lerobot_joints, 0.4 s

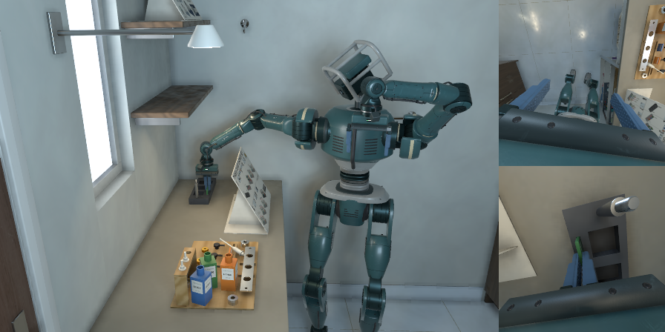R joints 92 128 -122 68 -75 61 -80, -9 -726 858, 5 2 -100, 28 -96 0, 5. L joints 133 22 -102 88 -51 97 -116, 411 68 1261, 0 0 -100, 0 -100 0, 110. Torso joints 447. Base. Camera 1791 145 1683, -89 -32 -34, -33 94 -1
{"right_j1.pos": 92.0, "right_j2.pos": 127.6, "right_j3.pos": -121.9, "right_j4.pos": 67.6, "right_j5.pos": -75.2, "right_j6.pos": 61.1, "right_j7.pos": -80.4, "right_grip.pos": 4, "left_j1.pos": 133.3, "left_j2.pos": 22.1, "left_j3.pos": -102.3, "left_j4.pos": 88.1, "left_j5.pos": -50.5, "left_j6.pos": 96.7, "left_j7.pos": -115.9, "left_grip.pos": 100, "t1.pos": 446.9, "forward.pos": 0.0, "left.pos": 0.0, "turn_left.pos": 0.0}

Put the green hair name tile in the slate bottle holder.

{"right_j1.pos": 93.9, "right_j2.pos": 126.8, "right_j3.pos": -124.7, "right_j4.pos": 66.2, "right_j5.pos": -75.0, "right_j6.pos": 59.9, "right_j7.pos": -81.0, "right_grip.pos": 0, "left_j1.pos": 133.3, "left_j2.pos": 22.1, "left_j3.pos": -102.3, "left_j4.pos": 88.2, "left_j5.pos": -50.5, "left_j6.pos": 96.7, "left_j7.pos": -115.9, "left_grip.pos": 100, "t1.pos": 446.9, "forward.pos": 0.0, "left.pos": 0.0, "turn_left.pos": 0.0}
